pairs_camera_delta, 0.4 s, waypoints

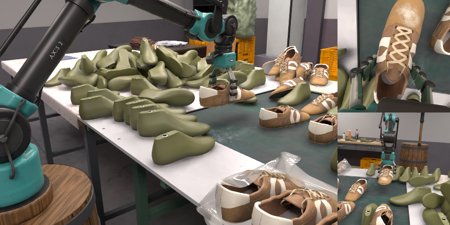R 203 -65 1215, 3 95 31, 56 24 -79, 87. Camera 415, -4 -95 -31

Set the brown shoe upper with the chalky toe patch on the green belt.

position x=-1 y=+14 z=+79 rotation rx=+0.3 ry=-0.3 rz=-0.4 grip=-10
